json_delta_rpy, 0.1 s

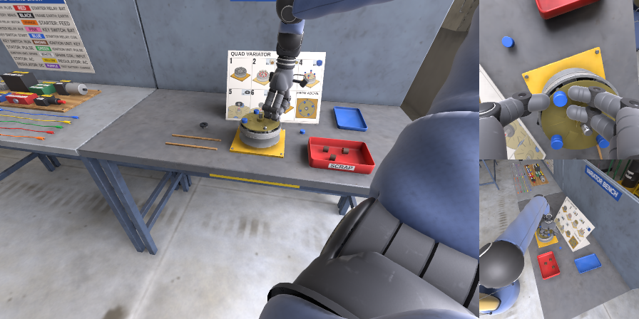R 554 -661 101, 0 8 -100, -24 97 8, 24, tips 0 -24 158, 15 22 160, -15 22 160. Base. Head -43 39. Camera 116 -67 484, 57 -53 -63, -68 -73 0

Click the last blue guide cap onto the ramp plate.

{"arm": {"position": {"x": -1.1, "y": -2.5, "z": 7.2}, "grip": 0.17}}
